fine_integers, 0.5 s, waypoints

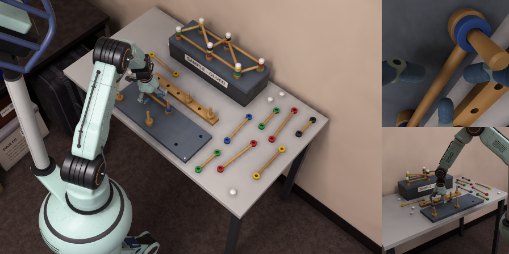R 474 242 42, 17 0 -99, 99 1 17, 43, tips 0 -31 133, 25 15 132, -24 14 132. Base. Camera -245 -716 1576, 39 39 -83, 70 -71 -1
47403,24210,4223,21181,21448,1795,4264,0,-3094,13268,2514,1465,13226,-2392,1440,13198,0,0,0

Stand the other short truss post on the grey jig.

50210,21361,8223,21193,21476,1722,4632,0,-3149,13304,2735,1554,13328,-2762,1580,13311,0,0,0
